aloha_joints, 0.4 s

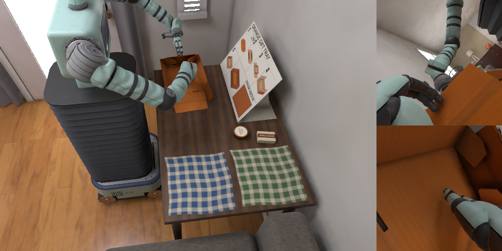R joints 54 15 -74 72 72 -52 -22, 430 71 2, 25 -10 -96, -10 99 -13, 25, tips 46 87 62, 22 120 81, 4 128 86. L joints 32 60 -65 67 -32 84 26, 391 257 74, 6 -71 -70, -6 69 -72, 51, tips 13 -8 105, 18 -74 105, 3 -70 105. Torso joints 298. Base. Camera 290 -987 1063, 7 60 -79, 99 -13 -1
[0.567, 1.048, -1.128, 1.175, -0.555, 1.471, 0.459, 0.64, 0.013, -0.008, 0.105, 0.018, -0.074, 0.105, 0.003, -0.070, 0.105, 0.950, 0.265, -1.284, 1.262, 1.259, -0.899, -0.393, 0.31, 0.046, 0.087, 0.062, 0.022, 0.120, 0.081, 0.004, 0.128, 0.086, 0.298, 0.000, 0.000, 0.000]

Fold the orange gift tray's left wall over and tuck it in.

[0.603, 1.101, -1.159, 1.281, -0.580, 1.303, 0.585, 0.62, 0.013, -0.008, 0.105, 0.018, -0.072, 0.105, 0.003, -0.071, 0.105, 0.964, 0.240, -1.304, 1.226, 1.254, -0.939, -0.373, 0.12, 0.047, 0.087, 0.062, 0.024, 0.117, 0.084, 0.011, 0.114, 0.099, 0.297, 0.000, 0.000, 0.000]
